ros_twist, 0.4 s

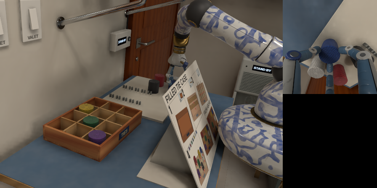R 489 -331 898, -1 -1 -100, 99 13 -1, 49, tips 0 -33 146, 27 16 146, -28 16 146. Base. Camera 213 905 1337, 31 -87 -39, -92 -37 10

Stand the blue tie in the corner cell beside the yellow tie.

twist: {linear: {x: 0.053, y: 0.172, z: 0.045}, angular: {x: -0.13, y: 0.02, z: -0.04}}
gripper: {position: 0.034}
thumb: {thumb_x: 0.000, thumb_y: 0.000, thumb_z: 0.000}
index: {index_x: 0.002, index_y: 0.000, index_z: 0.003}
middle: {middle_x: 0.000, middle_y: 0.000, middle_z: 0.000}
cmd_vel: {linear: {x: 0.000, y: 0.000}, angular: {z: 0.000}}
